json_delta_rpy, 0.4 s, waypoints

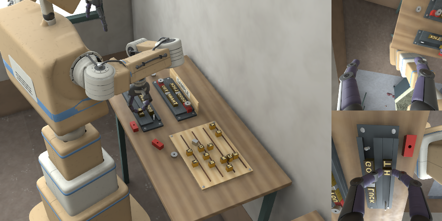R 302 -74 35, -1 0 -100, -96 26 1, 17, tips 0 -16 146, 0 17 146. L 347 300 275, 0 0 -100, 0 -100 0, 126, tips 0 75 146, 0 -74 147. Base. Camera -433 -1168 1239, 46 57 -68, 78 -63 0

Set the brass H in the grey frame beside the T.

{"right": {"position": {"x": -1.1, "y": -2.2, "z": -5.7}, "grip": 0.01, "thumb": {"thumb_x": 0.0, "thumb_y": 10.2, "thumb_z": -4.1}, "index": {"index_x": 0.0, "index_y": -15.0, "index_z": -6.0}}, "left": {"position": {"x": 0.1, "y": -0.2, "z": 0.0}}, "base": {"forward": 0.1, "left": -0.1, "turn_left": 0.0}}
